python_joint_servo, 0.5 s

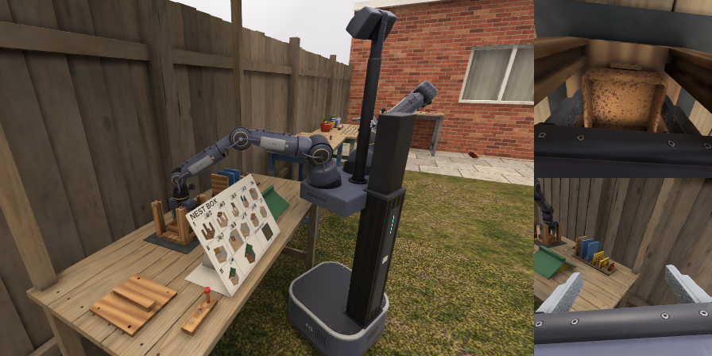R joints -38 -33 -97 111 35 87 35, 257 -390 404, 63 77 -7, 74 -58 35, 110. L joints 51 64 -20 40 9 60 57, 381 711 46, 0 0 -100, -88 -47 0, 94. Torso joints 581. Base. Camera -634 1041 641, 73 -58 -35, -62 -78 0
right.servo_j([-0.657, -0.582, -1.694, 1.937, 0.607, 1.513, 0.611])
right.gripper.move(0.110)
left.servo_j([0.899, 1.124, -0.351, 0.702, 0.152, 1.040, 0.999])
left.gripper.move(0.094)
torso.move(0.581)
base.move(0.000, 0.000, 0.000)

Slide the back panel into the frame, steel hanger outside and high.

left.servo_j([0.897, 1.120, -0.352, 0.701, 0.151, 1.045, 1.000])
left.gripper.move(0.104)
